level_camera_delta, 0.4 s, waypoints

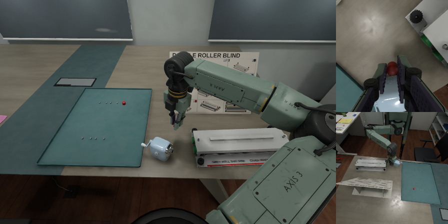R 31 481 428, -1 100 1, 76 1 -65, 16. Base. Head 2 45. Camera 1346, 0 70 71, 100 0 0

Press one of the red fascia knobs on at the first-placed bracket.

R588486451499504500484 B500500500 E501500
